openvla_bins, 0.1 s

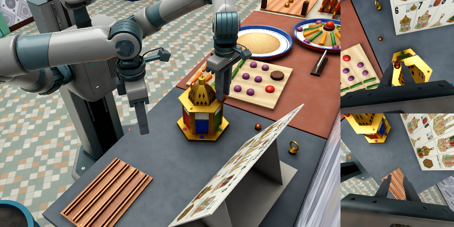R -77 28 805, 8 74 67, 23 64 -73, 42. L 184 -69 1013, 8 74 67, -70 52 -49, 28. Base. Camera 794, -8 -74 -67

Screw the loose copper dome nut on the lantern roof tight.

128 128 128 128 128 128 85 128 128 128 125 97 100 75 128 128 128
